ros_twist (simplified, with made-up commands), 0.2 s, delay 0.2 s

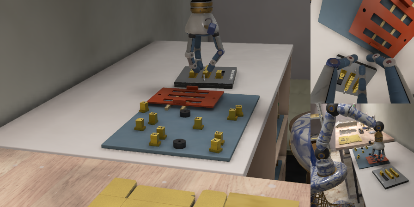R 483 -97 77, -1 3 -100, 100 1 -1, 25, tips 0 -21 147, 18 10 146, -17 10 146. Base. Camera 165 1185 395, 32 -90 -31, -94 -33 -3

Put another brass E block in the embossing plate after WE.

twist: {linear: {x: 0.042, y: 0.283, z: -0.001}, angular: {x: -0.05, y: -0.03, z: 0.91}}
gripper: {position: 0.026}
thumb: {thumb_x: 0.000, thumb_y: 0.000, thumb_z: 0.000}
index: {index_x: 0.000, index_y: 0.000, index_z: 0.000}
middle: {middle_x: 0.000, middle_y: 0.000, middle_z: 0.000}
cmd_vel: {linear: {x: 0.000, y: 0.000}, angular: {z: 0.00}}
